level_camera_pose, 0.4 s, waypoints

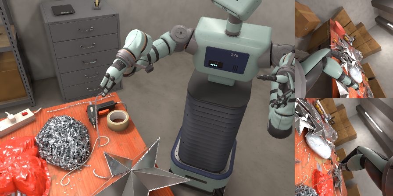R -124 487 635, -47 84 -25, -32 -43 -84, 0, tips 12 35 105, 14 42 105, 5 37 58. L 375 446 616, -96 -4 -28, -26 -32 91, 81, tips 13 10 103, 18 -89 104, 3 -89 105. Camera 825, 1 62 78, 100 -2 0
R469622409453584475468457416000t500500500i500500500m500500500 L594612404404496472474468591081t500500500i500500500m500500500

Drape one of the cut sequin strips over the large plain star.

Rt501508498i501493497m500500501
